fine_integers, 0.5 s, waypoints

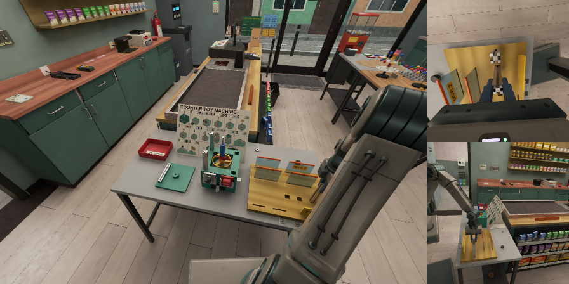R 409 -318 113, 0 0 -100, -97 24 0, 20. Base. Head -1 41. Camera 7 148 734, 75 -2 -66, -3 -100 0
40880,-31841,11253,19399,-24699,-9,1962,0,0,0,-253,7242

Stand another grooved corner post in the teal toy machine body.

48526,-17225,20895,19411,-24696,11,0,4,0,0,-276,7247
